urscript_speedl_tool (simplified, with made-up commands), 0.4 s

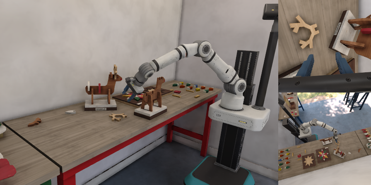R -56 355 1226, -48 80 37, -58 -60 55, 52. Base. Camera 490, 1 26 97, 100 -5 0

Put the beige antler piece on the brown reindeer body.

speedl(in_tool([0.032, -0.003, 0.043, -0.08, -0.02, -0.67]), a=5)
rq_move(134)
set_base([0.000, 0.000, 0.000])
